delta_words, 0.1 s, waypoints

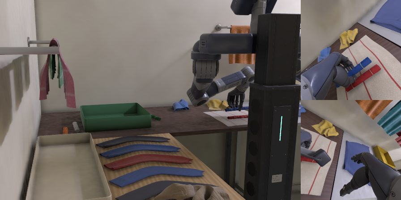R 705 295 1848, 0 100 0, 7 0 100, 96, tips 15 -12 123, 21 106 124, 4 106 125, -13 107 122, -28 104 102. L 504 409 1884, 0 100 0, 25 0 -97, 20, tips 16 -27 125, 21 -62 125, 4 -61 125, -12 -60 121, -28 -57 109. Base. Camera 468, 0 19 98, 100 0 0

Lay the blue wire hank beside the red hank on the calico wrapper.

R left 1 ccw 1 L right 6 down 5 near 1 ccw 1 close 14t499478493i499511496m500507497r500502499l500499500 B500500500
